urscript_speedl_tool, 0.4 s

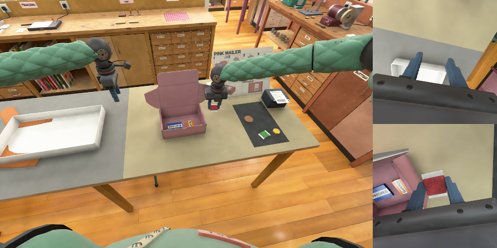R 155 632 646, 0 100 0, 100 0 6, 41. L -325 493 580, 1 100 -4, 19 -4 -98, 50. Base. Head 2 50. Camera 749, 0 77 63, 100 0 0

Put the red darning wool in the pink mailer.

speedl(in_tool([-0.058, -0.285, -0.004, 0.01, 0.00, -0.21]), a=5) # right
rq_move(170) # right
speedl(in_tool([0.000, -0.001, 0.001, 0.00, 0.00, 0.00]), a=5) # left
rq_move(139) # left
set_base([0.000, 0.000, 0.000])
set_head([0.00, 0.00])
